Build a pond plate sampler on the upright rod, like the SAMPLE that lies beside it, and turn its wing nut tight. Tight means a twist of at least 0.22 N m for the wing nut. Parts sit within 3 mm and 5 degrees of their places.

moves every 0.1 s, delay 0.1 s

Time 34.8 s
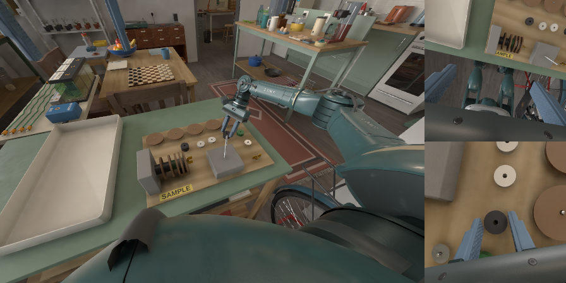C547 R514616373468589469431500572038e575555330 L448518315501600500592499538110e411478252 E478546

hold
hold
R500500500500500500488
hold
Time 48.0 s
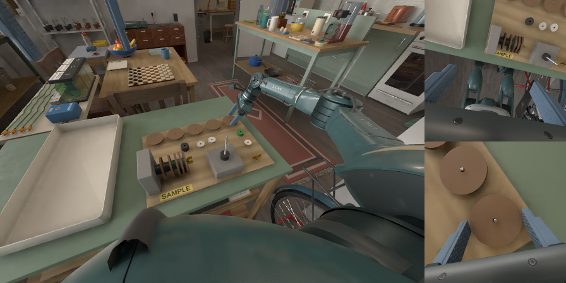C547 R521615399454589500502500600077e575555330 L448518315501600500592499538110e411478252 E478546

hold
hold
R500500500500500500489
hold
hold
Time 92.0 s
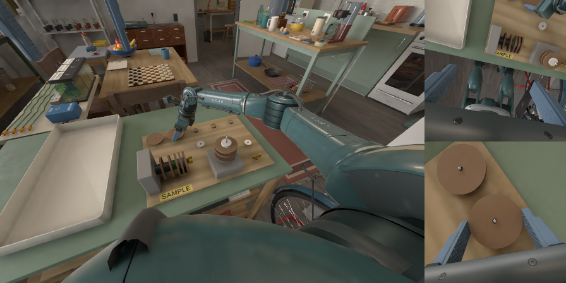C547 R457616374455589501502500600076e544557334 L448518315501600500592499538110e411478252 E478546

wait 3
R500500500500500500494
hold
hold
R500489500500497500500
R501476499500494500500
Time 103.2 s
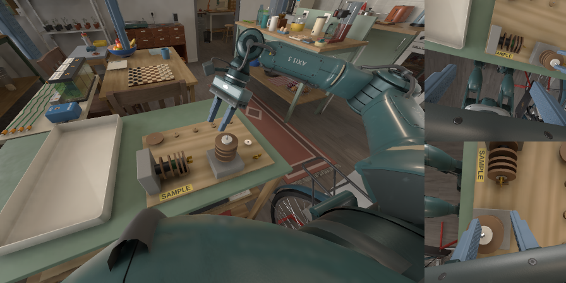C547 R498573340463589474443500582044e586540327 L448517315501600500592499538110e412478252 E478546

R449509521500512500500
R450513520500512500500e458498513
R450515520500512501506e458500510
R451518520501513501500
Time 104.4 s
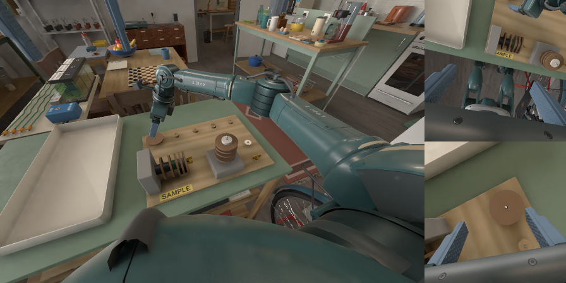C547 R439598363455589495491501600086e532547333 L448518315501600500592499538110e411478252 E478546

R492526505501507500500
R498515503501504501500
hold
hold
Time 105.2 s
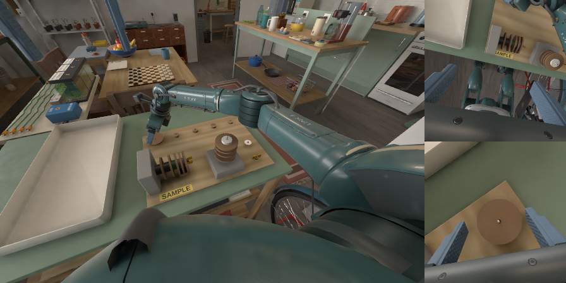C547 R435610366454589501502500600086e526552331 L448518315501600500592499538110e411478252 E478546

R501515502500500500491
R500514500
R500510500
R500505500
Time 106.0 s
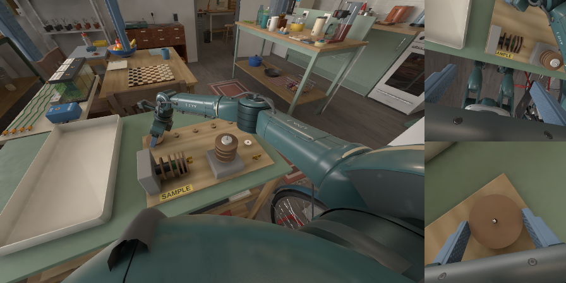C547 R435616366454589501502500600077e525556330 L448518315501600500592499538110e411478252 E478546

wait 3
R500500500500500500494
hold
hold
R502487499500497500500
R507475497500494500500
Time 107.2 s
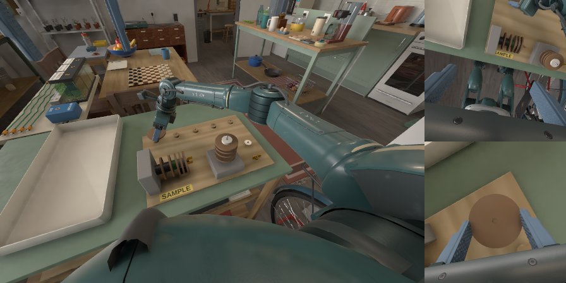C547 R442604363455589496490499599070e535551333 L448518315501600500592499538110e411478252 E478546

R546471481499486500500
R548473480499486499500
R549475479500486499500
R549477479500486500500
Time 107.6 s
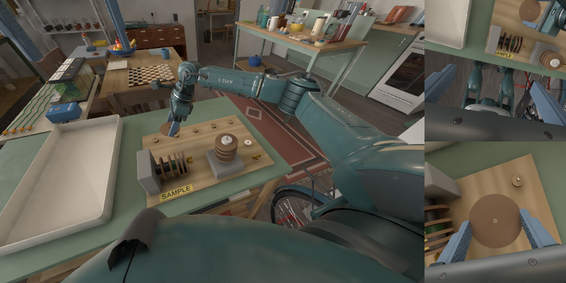C547 R461591355456589487471500596070e555546335 L448518315501600500592499538110e411478252 E478546

R550479480499486500500
R551481480499486499500
R552484479500486499500
R552488478500486500500
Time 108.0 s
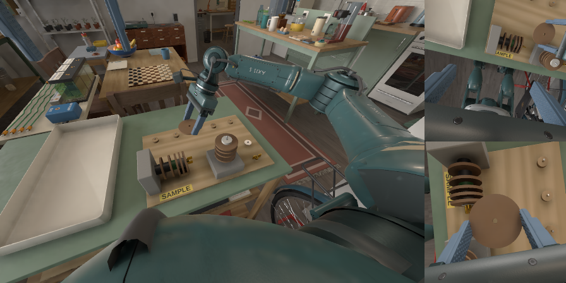C547 R481582347460589479453500588070e573543332 L448518315501600500592499538110e411478252 E478546

R552493478499486500500
R549497480499486499500e535496481
R539501484499488499500
R527503489500491500500
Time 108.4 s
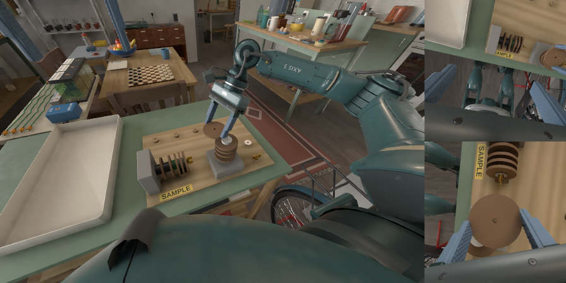C547 R502579338465589472437500577070e590542325 L448518315501600500592499538110e411478252 E478546

R514504494
hold
R500500500
hold
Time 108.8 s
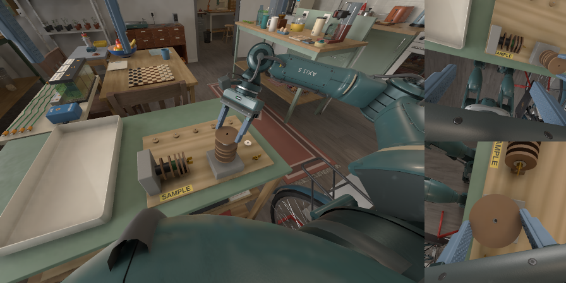C547 R510580335467589469431500572070e595542321 L448518315501600500592499538110e411478252 E478546

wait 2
R500502500
R500504501
R500506500
R500507500
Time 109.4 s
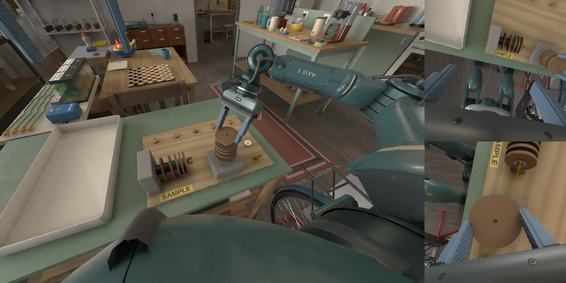C547 R510581335467589469431500572070e595543321 L448518315501600500592499538110e411478252 E478546

R500510500
R501511500500500500516
R500508500
R500503500
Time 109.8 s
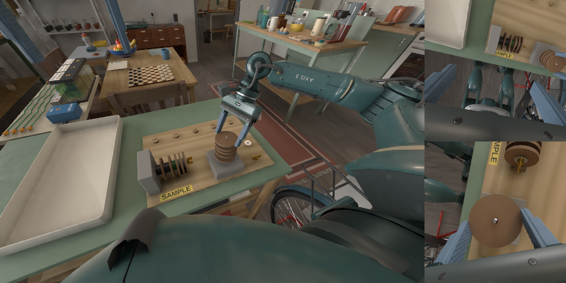C547 R510585335467589469431500572078e595544321 L448518315501600500592499538110e411478252 E478546

hold
hold
hold
R502493503500503500500
R506488507500508500500
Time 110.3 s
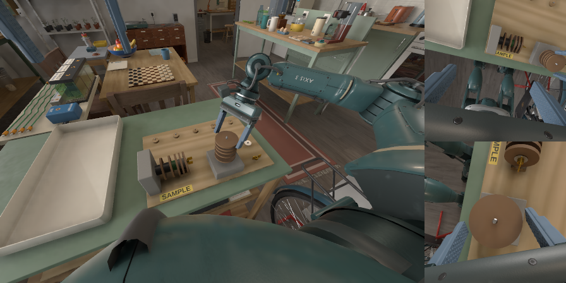C547 R510586335467589469431500572086e595544321 L448518315501600500592499538110e411478252 E478546

R515492516500513500500
R525501524499516500491
R530510529499518500500
R530515529500518500483
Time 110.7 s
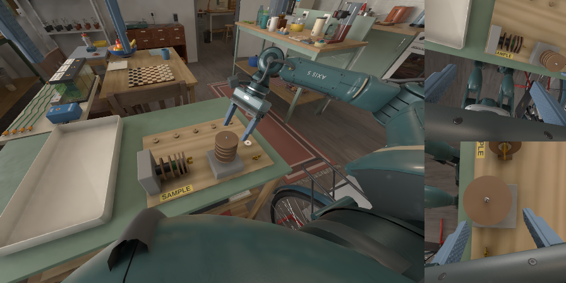C547 R517584343461589475446500584077e600543317 L448518315501600500592499538110e411478252 E478546

R528521528500518500500
R526525527500518500480
R524530524500518500500
R520533521501518499488
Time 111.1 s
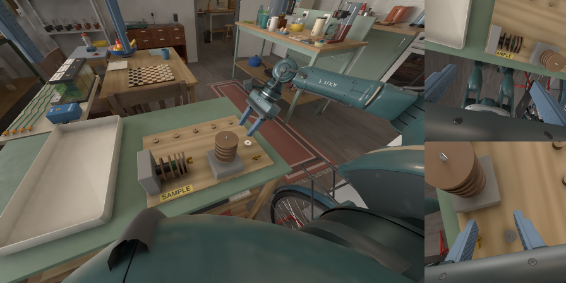C547 R529593355456589486470500595049e606544311 L448518315501600500592499538110e411478252 E478546

R515534516501518499500
R509533511500517500500
R505526507500514500500
R502519503500511500500
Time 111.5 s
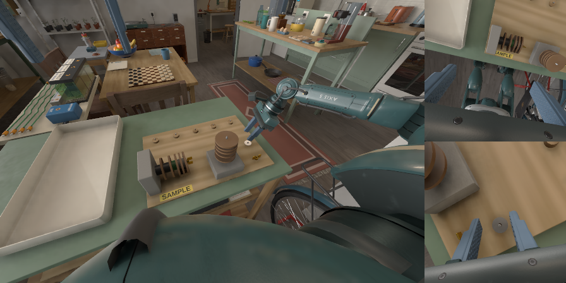C547 R535608361455589498497500600042e609546308 L448518315501600500592499538110e411478252 E478546

R500510501
hold
R500500500
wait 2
R501506500
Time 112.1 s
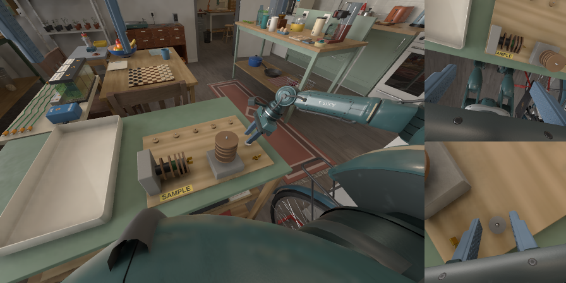C547 R535610361455589500502500600042e610547307 L448518315501600500592499538110e411478252 E478546

R503513499500500500492
R503515499
R501512500
R500507500
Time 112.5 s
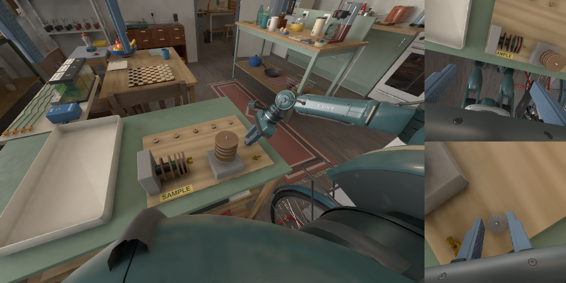C547 R536614361455589501502500600034e610548307 L448518315501600500592499538110e411478252 E478546

R500503500
hold
R500500500500500500489
hold
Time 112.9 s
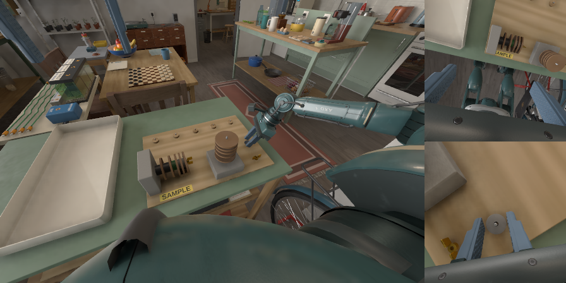C547 R536616361455589500501500600034e609548307 L448518315501600500592499538110e411478252 E478546

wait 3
R500500500500500500495
hold
hold
R500490499500497500500
R499478498500493500500
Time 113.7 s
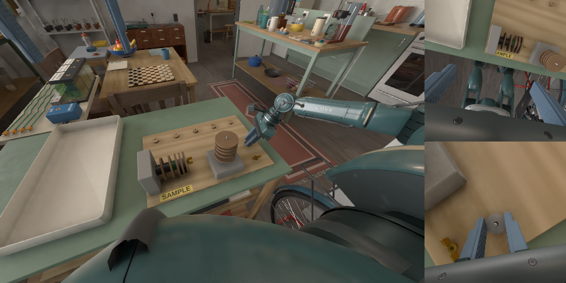C547 R536616361455589500501500600027e609548307 L448518315501600500592499538110e411478252 E478546

R495465494500487500500
R491459490500483500500e498489505
R486456485500482500500
R483457482500482500500
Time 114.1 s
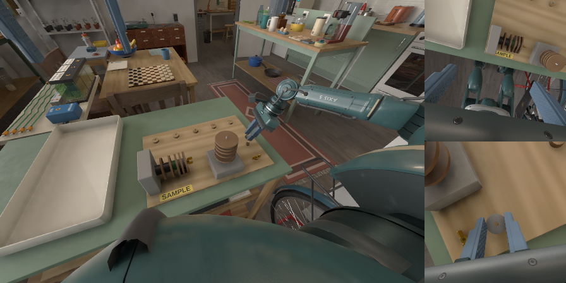C547 R534603359455589493485500599027e609545308 L448518315501600500592499538110e411478252 E478546

R479460479500482500500
R477463478500482500500
R473468475500482500500
R471474472500482500500
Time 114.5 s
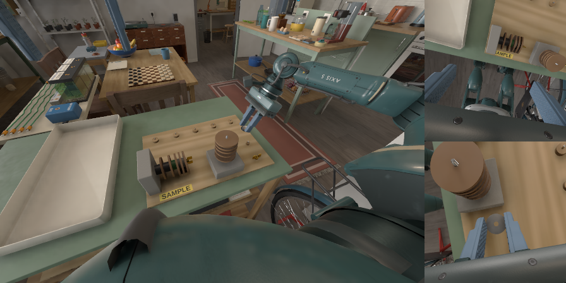C547 R524584349459589481457500590027e604541314 L448518315501600500592499538110e411478252 E478546

R470484471499482500500
R471492472499483500500
R476499478500486500500
R484502485500489500500
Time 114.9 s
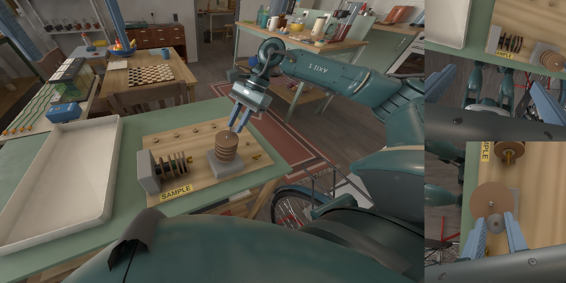C547 R512578337465589471436500577027e596541321 L448518315501600500592499538110e411478252 E478546

R492503492
hold
hold
hold
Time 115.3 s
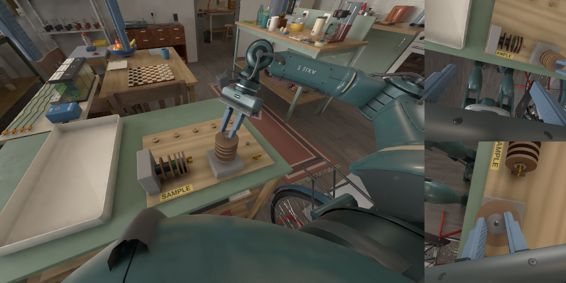C547 R509579335467589468431500572027e594542322 L448518315501600500592499538110e411478252 E478546

R500502500
R500503500
R500504500
R500504501
R500506501
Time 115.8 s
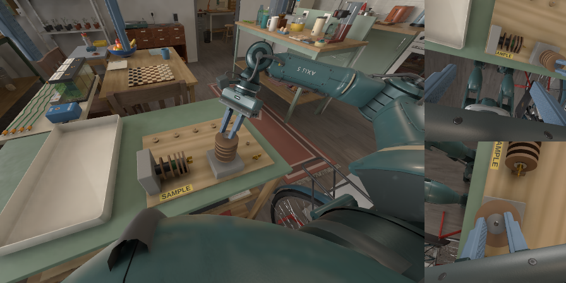C547 R509580335467589468431500572027e594542322 L448518315501600500592499538110e411478252 E478546

R500506500500500500514
R500504500
hold
hold
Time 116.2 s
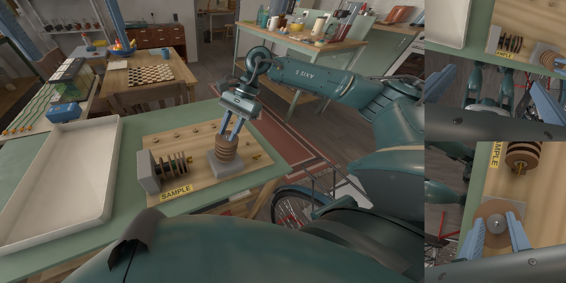C547 R509582335467589468431500572037e594543322 L448518315501600500592499538110e411478252 E478546

hold
hold
R505494501500502500500
R513489502500504500500
R528494505500507500500
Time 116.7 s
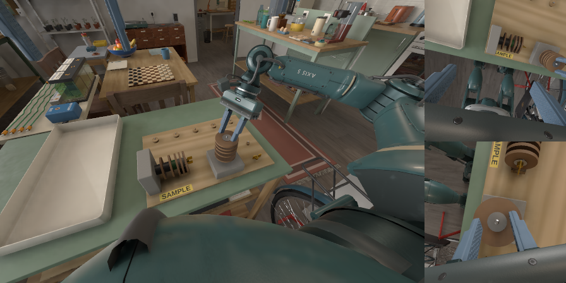C547 R510581335467589469432500574041e595543321 L448518315501600500592499538110e411478252 E478546

R540505508500510500500
R545517509500511500500
R544523509500511500490
R540530508500510500500
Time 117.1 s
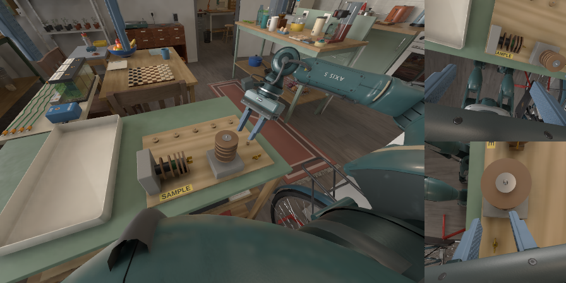C547 R526584338463589474443500582041e606542312 L448518315501600500592499538110e411478252 E478546

R535535507500510500487
R527539506500511500500
R519539505500511500500
R510533503500509500500
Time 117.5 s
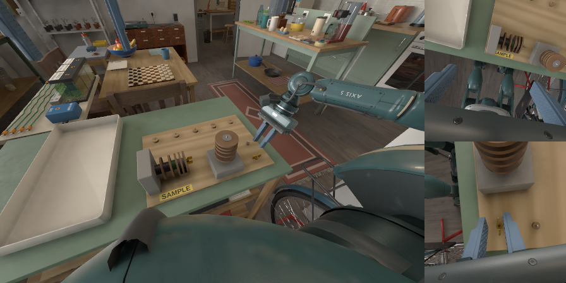C547 R540599341459589480457500590024e615542301 L448518315501600500592499538110e411478252 E478546

R504524502500506500500
R501512501
R500504500
hold
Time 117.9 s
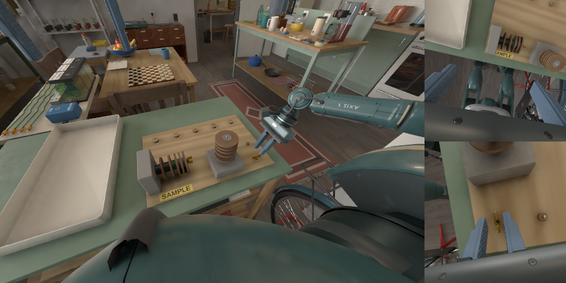C547 R542607342457589483463500593024e616543299 L448518315501600500592499538110e411478252 E478546

hold
R501505500
R502510500
R501514500
R500515501500499500490
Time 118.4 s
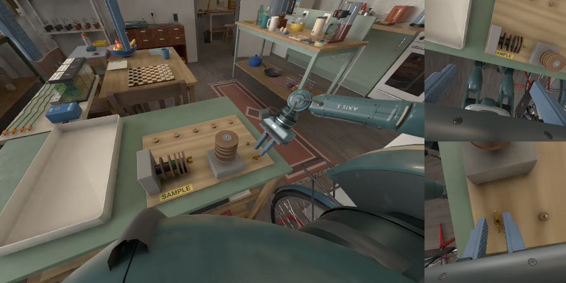C547 R542609342458589483463500593024e616543299 L448518315501600500592499538110e411478252 E478546

R500514501
R500510500
hold
hold
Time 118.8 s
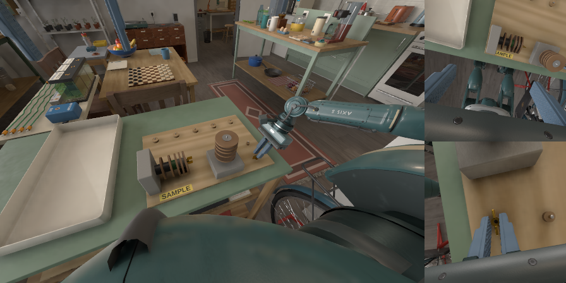C547 R542615342458589483462500593014e615544300 L448518315501600500592499538110e411478252 E478546

hold
R500500500500500500486
hold
hold
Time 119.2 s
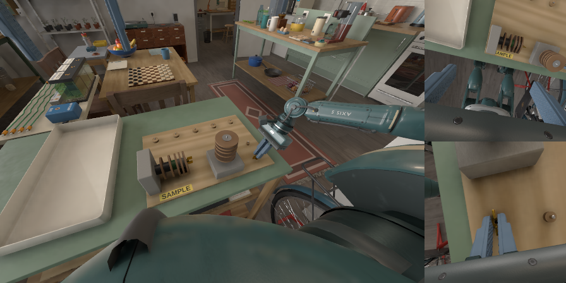C547 R542615342458589483462500593005e615544300 L448518315501600500592499538110e411478252 E478546

hold
hold
hold
R500489500500498500500
R500477499500496500500
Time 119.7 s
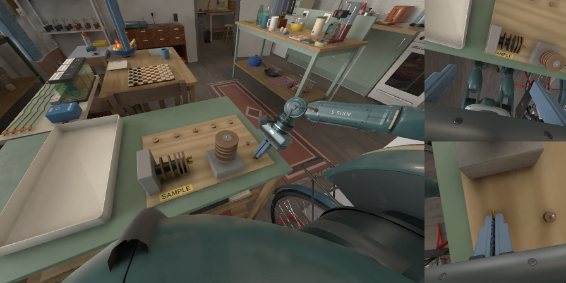C547 R542615342458589482462500593003e615544300 L448518315501600500592499538110e411478252 E478546

R498463499500494500500
R495455498500492500500
R490451498500492499500e497492508
R485453496500491499500
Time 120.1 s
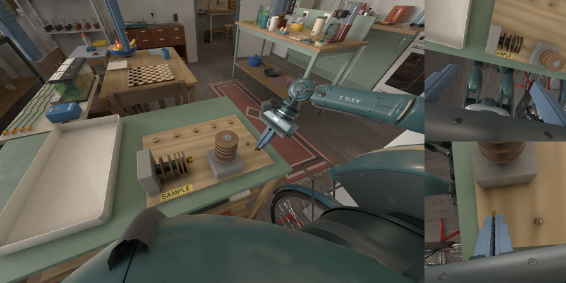C547 R541599341460589479454500589003e615542300 L448518315501600500592499538110e411478252 E478546

R479455495500491500500
R474459494500491500500
R466466494500491500500
R460474493500491500500
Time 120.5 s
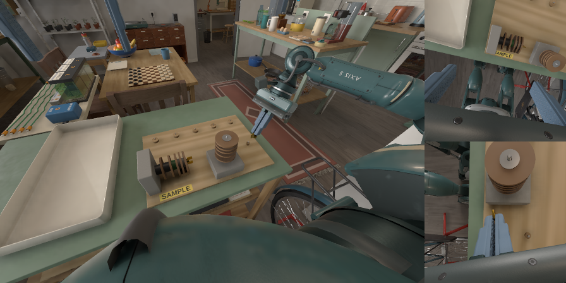C547 R531580339463589474443500582003e611540306 L448518315501600500592499538110e411478252 E478546

R457485492499492500500
R458494492500492501500
R466501494500493501500e475499521
R477503496500495501500
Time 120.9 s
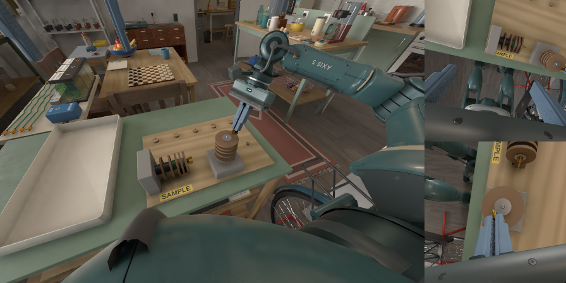C547 R514575336466589470433500574003e599541318 L448518315501600500592499538110e411478252 E478546

R489502498
hold
R500500500500500500500
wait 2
R500502500
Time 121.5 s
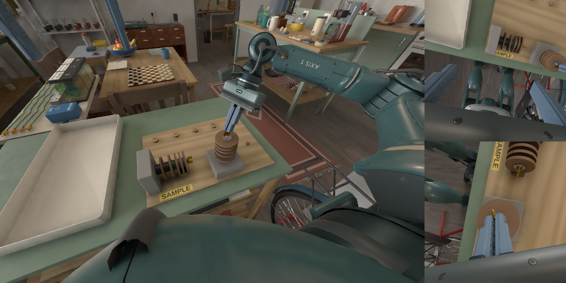C547 R509576335467589468431500572003e594540322 L448517315501600500592499538110e411478252 E478546

R500503500
R500504500
R500505500
R500505500
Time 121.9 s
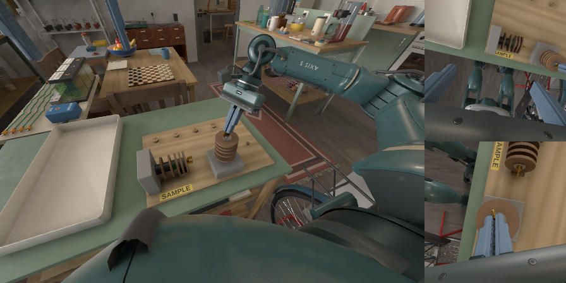C547 R509577335467589468431500572003e594541322 L448517315501600500592499538110e411478252 E478546

R500505500
R500505501
R500500500500500500500
hold
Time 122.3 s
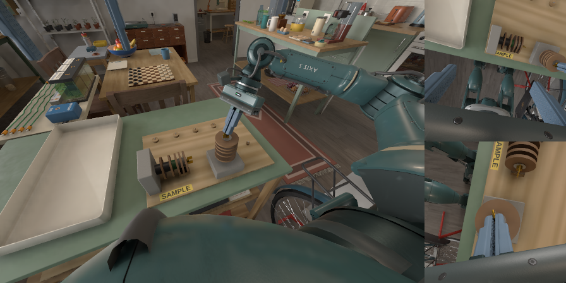C547 R509578335467589468431500572003e595541322 L448517315501600500592499538110e411478252 E478546

hold
hold
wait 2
R501500501500507500500
R501500501500514500500
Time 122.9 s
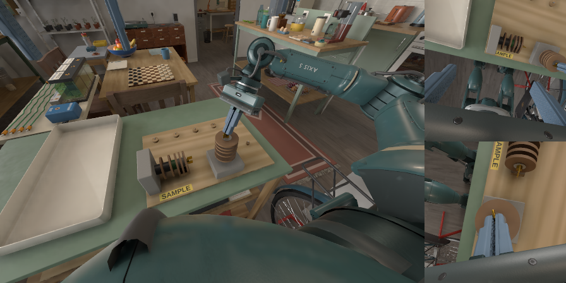C547 R509578335467589468431500572003e595541322 L448517315501600500592499538110e411478252 E478546

R500500501500518500500
R500500501500519500500
R500500501500519500500
R500500501500517500523
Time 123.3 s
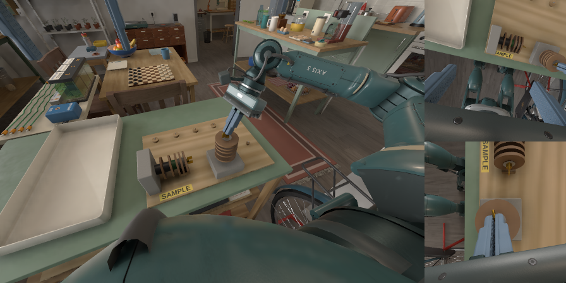C547 R509578335461589477449500586003e599541319 L448517315501600500592499538110e411478252 E478546

R501500501500511500500
hold
R500500500
hold
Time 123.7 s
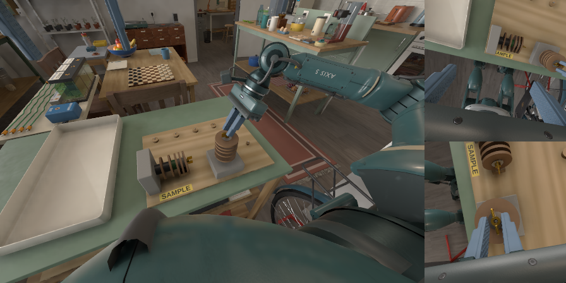C547 R509578335457589483464500593026e601541317 L448517315501600500592499538110e411478252 E478546

hold
R500500500500500499504
R500500500502500495500
R500500500504500490500
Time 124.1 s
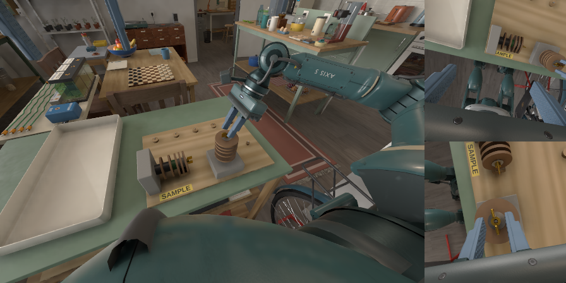C547 R509578336458589483464500593030e601541317 L448517315501600500592499538110e411478252 E478546

R500500500506500486500
R501500501507500483500
R501501501507500482500
R501502501507500482500
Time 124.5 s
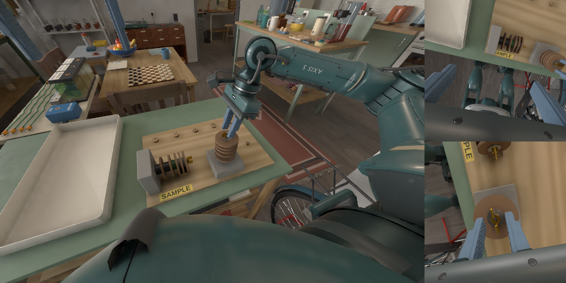C547 R510578336478597491463500593030e594538322 L448517315501600500592499538110e411478252 E478546

R501502500506500484500
R501502500505501487500e481489510
R501501500503501492500
R500500500502500497500
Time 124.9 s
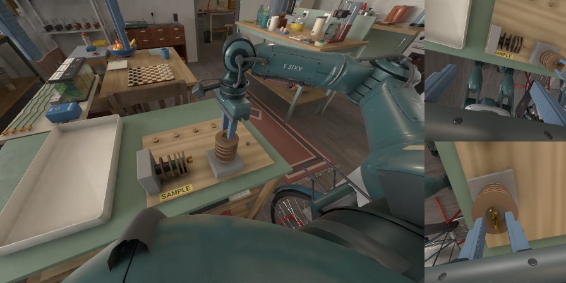C547 R510579336499600499464500593030e585535328 L448518315501600500592499538110e411478252 E478546

R500500500
hold
R500500500499500500488
R499501499
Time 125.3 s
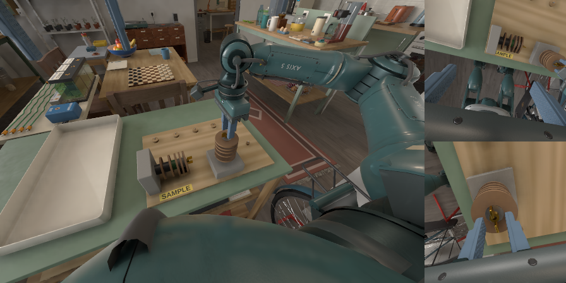C547 R510579336500600500464500593026e584534328 L448518315501600500592499538110e411478252 E478546

R498501499
hold
hold
R500500500500500501482
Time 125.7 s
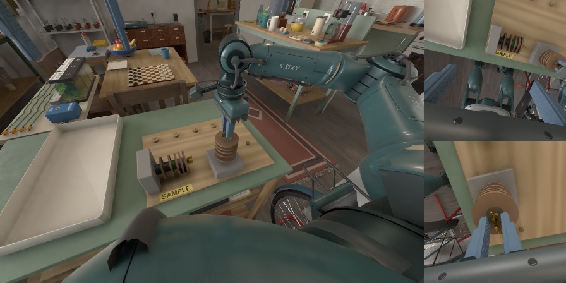C547 R509579335500600500464501593018e583534328 L448518315501600500592499538110e411478252 E478546

hold
hold
hold
hold
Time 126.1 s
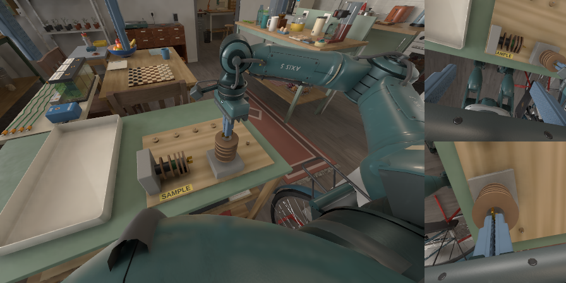C547 R509579335500600500464500593003e583534328 L448518315501600500592499538110e411478252 E478546

hold
R500500500500522500500
R500500500501545500500
R500500500501556500500
R500500500500556500500
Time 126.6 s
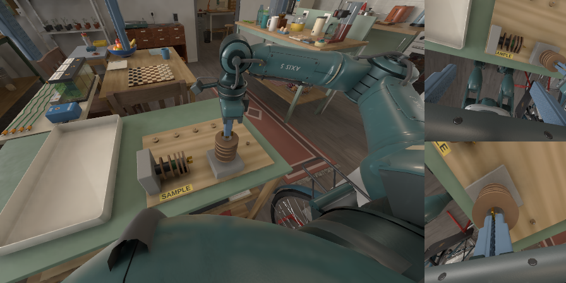C547 R509579335500600500503500600003e583534328 L448518315501600500592499538110e411478252 E478546

R500500500500557500500
R500500500500557500500
R500500500500557500500e502494499
R500500500501549500540
